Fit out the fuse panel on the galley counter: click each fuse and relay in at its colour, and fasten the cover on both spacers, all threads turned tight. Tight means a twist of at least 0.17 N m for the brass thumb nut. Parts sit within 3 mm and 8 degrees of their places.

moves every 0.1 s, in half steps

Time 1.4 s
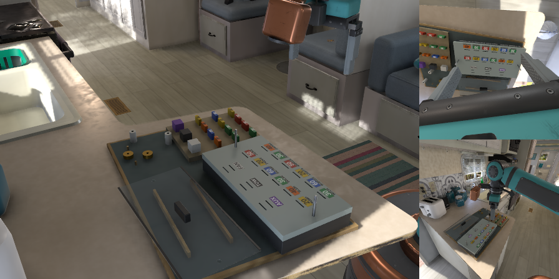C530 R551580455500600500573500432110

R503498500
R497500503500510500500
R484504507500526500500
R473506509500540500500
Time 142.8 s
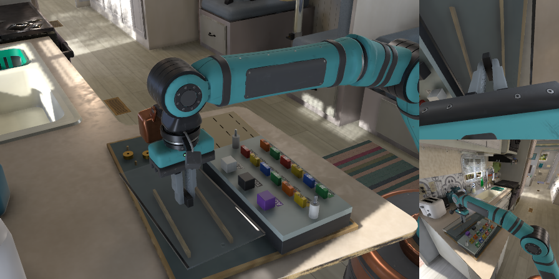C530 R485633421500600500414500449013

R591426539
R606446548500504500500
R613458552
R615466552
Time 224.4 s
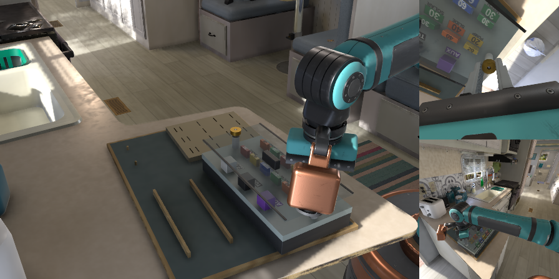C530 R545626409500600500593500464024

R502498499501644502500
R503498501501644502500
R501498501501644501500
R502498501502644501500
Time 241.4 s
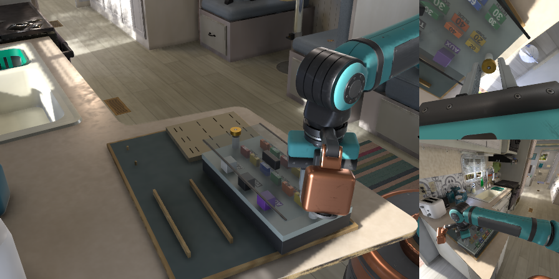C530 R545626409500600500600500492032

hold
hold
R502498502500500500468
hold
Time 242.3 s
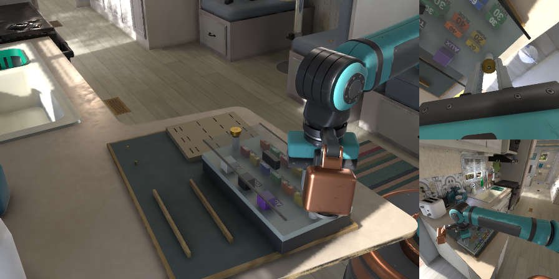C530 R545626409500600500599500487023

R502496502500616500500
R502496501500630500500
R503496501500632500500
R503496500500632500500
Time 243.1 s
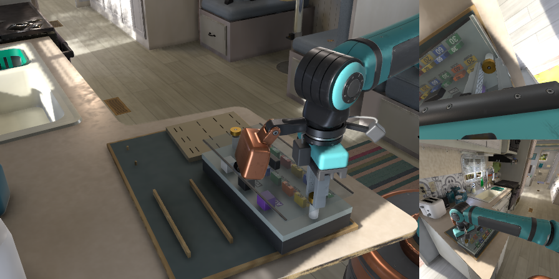C530 R545626409500600500510500401024

R502498500500594500500
R502498500500594502500
R502498500500594502500
R503498501500588500500
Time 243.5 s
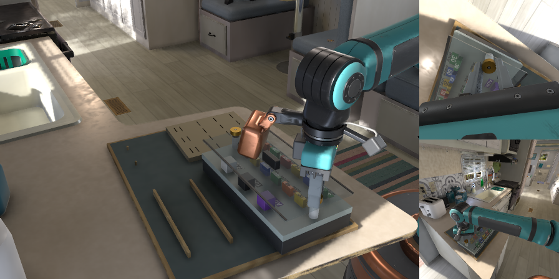C530 R545626410500600500457500410024

R503498501500562500500
hold
hold
R503498500500506500500
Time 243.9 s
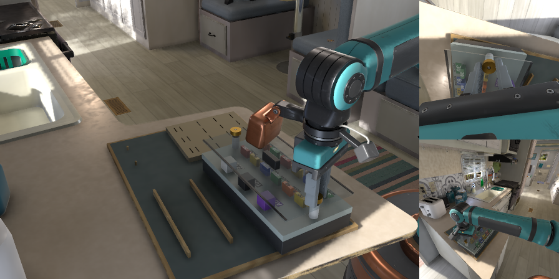C530 R545626409500600500436500423024

hold
hold
R503498500500532500500
R503498500500562500500
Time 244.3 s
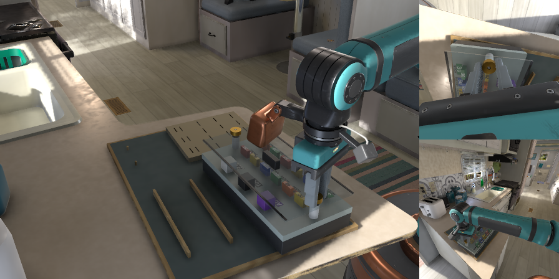C530 R545626409500600500430500429024

R501498501500584500500
R501498501500592500500
R502496501500592500500
R502496501500588500500
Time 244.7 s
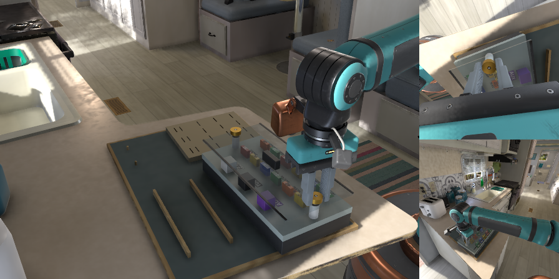C530 R545626409500600500404500473023

R502496501500562500500
hold
hold
hold
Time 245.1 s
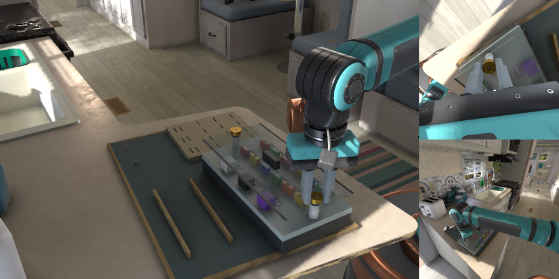C530 R545626409500600500400500491024

hold
R502498500500504500514
hold
hold
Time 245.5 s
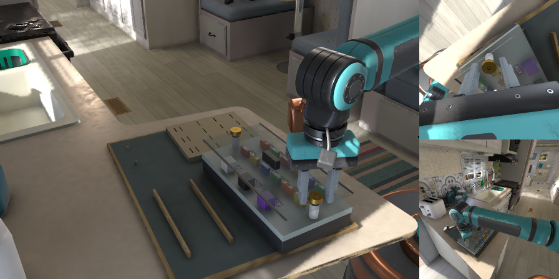C530 R545626409500600500400500493038

hold
R502492502
R502472502
R504446502500500500540
R510418505500500500540
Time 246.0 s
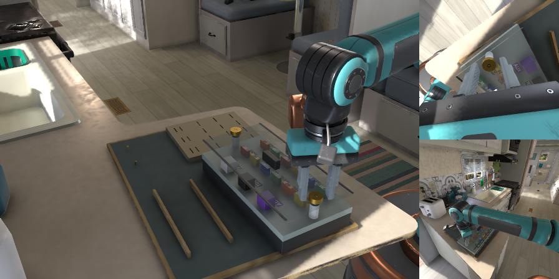C530 R545624409500600500400500493038

R519400509500500500540
R533394518500500500540
R545400523500500500522
R545418523
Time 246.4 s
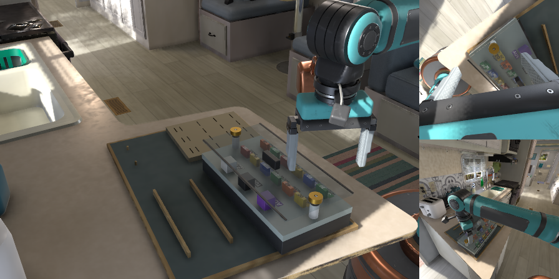C530 R549607412500600500400500493110

R537438519
R523462512
R512480507
hold
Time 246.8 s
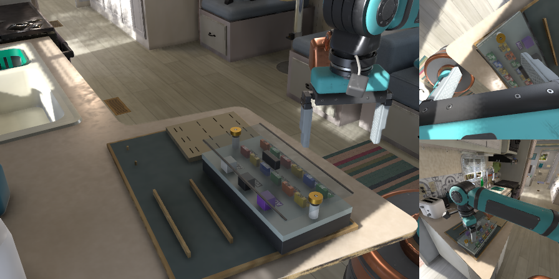C530 R553599414500600500400500493110

hold
hold
hold
hold
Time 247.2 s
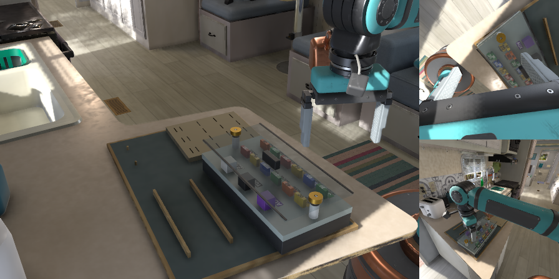C530 R554599414500600500400500493110

hold
hold
hold
hold
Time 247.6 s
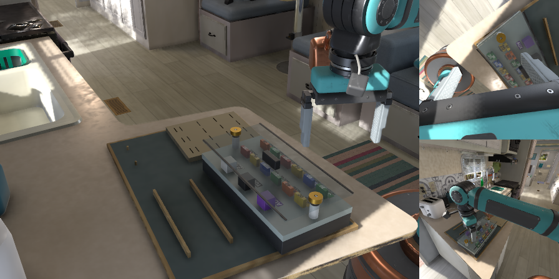C530 R554599414500600500400500493110

done
